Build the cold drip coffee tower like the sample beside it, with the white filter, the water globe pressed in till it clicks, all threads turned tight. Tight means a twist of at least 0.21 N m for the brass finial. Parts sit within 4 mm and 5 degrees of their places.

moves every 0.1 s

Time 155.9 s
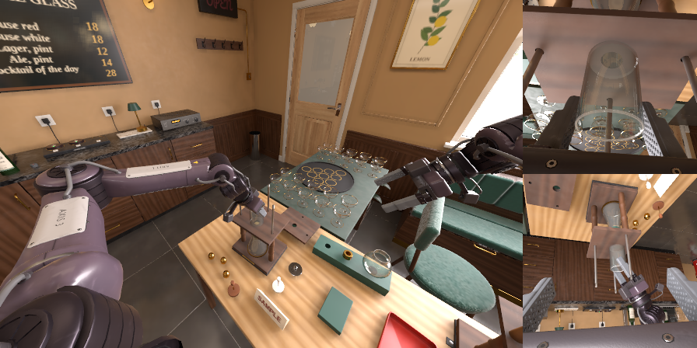C533 R585582348434571524467500406110e604532253 L497628377532587539423500563063e408555317 E530533

hold
L501499499
L500498498e503496502
L499493496
L496488494
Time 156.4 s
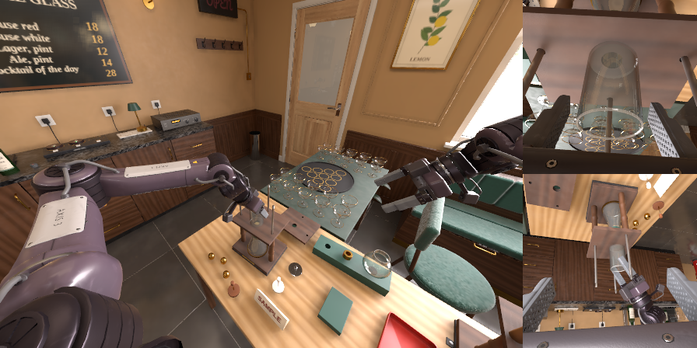C533 R585582348434571524467500406110e604532252 L496626376532586539423500563076e408554316 E530533

L494482491
L492477488
L491477485500500501500
L492481481499499502460
L494490474497498503460
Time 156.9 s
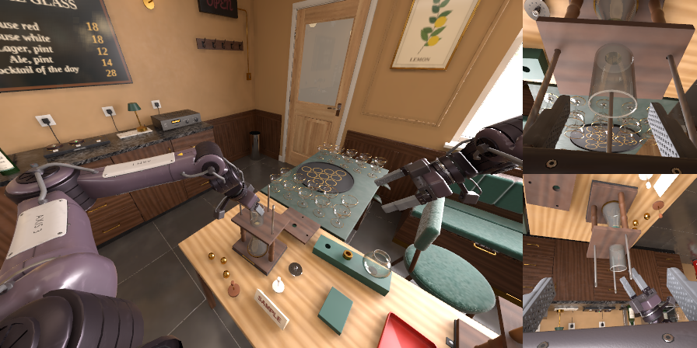C533 R585582348434571524467500406110e604532253 L492616368530587538422500562076e404554312 E530533

L497501468495497504460
L504513463494496505500
L511522460493495506464
L516530462492495506500e528494522
L520536466492496506500e536495525
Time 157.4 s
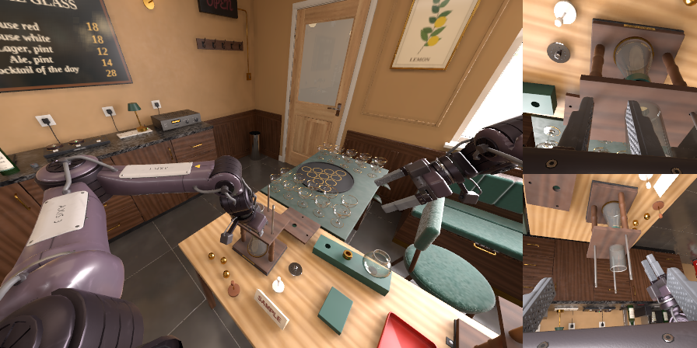C533 R585582348434571524467500406110e604532253 L496625350520594529417500556032e411552318 E530533

L522539470492496505500e541500525
L523540472492496505500
L524541476493497504500
L524541480493498504500
L522539486494498503500
